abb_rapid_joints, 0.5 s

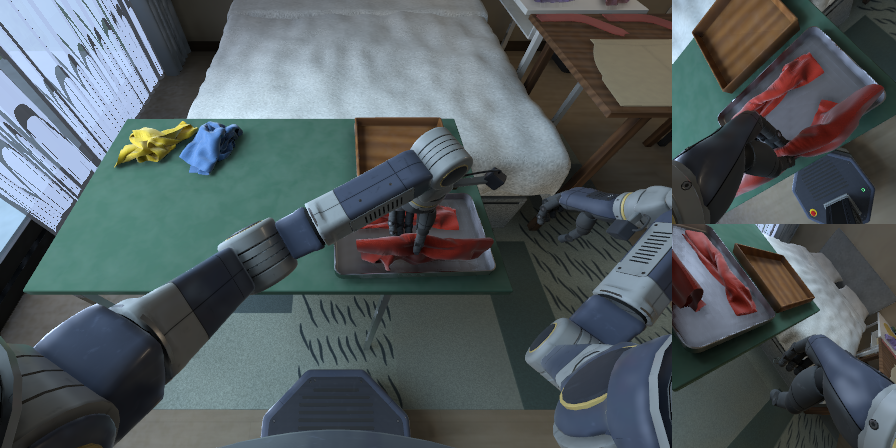R joints 55 37 -9 74 40 -96 -63, 437 -487 890, 0 0 -100, 91 42 0, 38, tips 14 21 124, 21 73 125, 4 73 125, -13 74 122, -28 76 109. L joints -26 57 -44 61 32 -102 64, 385 -168 909, -50 0 -87, -87 1 50, 0, tips 15 -35 126, 23 -51 126, 4 -50 125, -13 -48 122, -28 -49 109. Torso joints 599. Base. Head 0 57. Camera 72 -3 1451, 56 0 -83, 0 -100 0
T_ROB_R: MoveAbsJ [55.4,36.8,-8.6,73.6,39.6,-95.9,-63.3], vmax, fine, tool0;
T_ROB_R: g_MoveTo 37.8;
T_ROB_R: Set_thumb [14.4,20.5,124.4];
T_ROB_R: Set_index [20.9,73.2,125.4];
T_ROB_R: Set_middle [3.9,73.5,125.1];
T_ROB_R: Set_ring [-12.5,73.6,122.0];
T_ROB_R: Set_little [-27.7,75.5,109.0];
T_ROB_L: MoveAbsJ [-26.2,56.7,-44.5,60.9,32.0,-101.9,63.9], vmax, fine, tool0;
T_ROB_L: g_MoveTo 0.0;
T_ROB_L: Set_thumb [15.2,-35.5,125.6];
T_ROB_L: Set_index [22.8,-50.7,125.8];
T_ROB_L: Set_middle [4.3,-50.1,124.8];
T_ROB_L: Set_ring [-12.7,-47.8,121.9];
T_ROB_L: Set_little [-28.0,-49.2,109.3];
Set_torso [599.0];
Set_base [0.0,0.0,0.0];
Set_head [-0.1,57.2];

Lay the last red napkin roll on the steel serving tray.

T_ROB_R: g_MoveTo 38.1;
T_ROB_R: Set_thumb [14.5,21.1,124.3];
T_ROB_R: Set_index [20.9,73.1,125.4];
T_ROB_R: Set_middle [3.8,74.3,125.5];
T_ROB_R: Set_little [-27.7,75.6,108.9];
T_ROB_L: MoveAbsJ [-25.9,55.9,-45.8,57.2,29.1,-96.2,62.4], vmax, fine, tool0;
T_ROB_L: Set_thumb [17.9,-63.3,114.6];
T_ROB_L: Set_index [19.5,-37.4,120.5];
T_ROB_L: Set_middle [4.5,-45.3,122.6];
T_ROB_L: Set_ring [-12.9,-47.0,121.6];
T_ROB_L: Set_little [-27.9,-49.4,109.3];
